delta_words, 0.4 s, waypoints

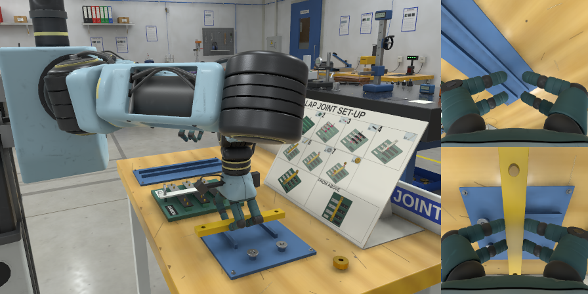R 27 379 669, 0 100 0, -40 0 92, 17, tips 19 -17 107, 19 17 107, -19 17 107, -19 -17 107. L -110 338 1237, 0 100 0, 31 0 95, 19, tips 19 18 109, 19 -17 109, -19 -17 109, -19 17 109. Base. Camera 425, -1 28 96, 100 2 0

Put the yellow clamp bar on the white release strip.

R left 47 up 35 away 96 tipaway 0 close 15t500512491i500483486m500483487r500517487 L away 1 tipaway 0 open 1t500499500i500500500m500500500r500500500 B500500500
